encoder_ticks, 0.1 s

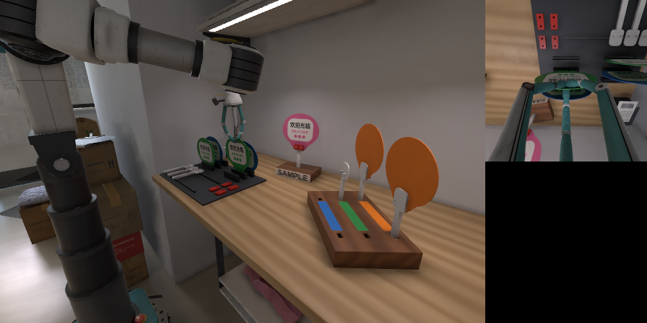R joints 75 28 -78 101 75 -96 12, 588 -51 1001, 5 0 -100, 51 86 3, 0, tips 0 -4 199, 4 3 199, -6 4 199. Torso joints 453. Base. Camera 5 -786 1209, 61 73 -31, 76 -65 -4
2898,2364,1159,3202,2896,955,2184,0,0,-4,199,4,3,199,-6,4,199,453,0,0,2048

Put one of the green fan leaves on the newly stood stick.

2909,2363,1168,3205,2909,941,2187,11,0,8,194,-11,-7,192,12,-6,192,453,0,0,2048
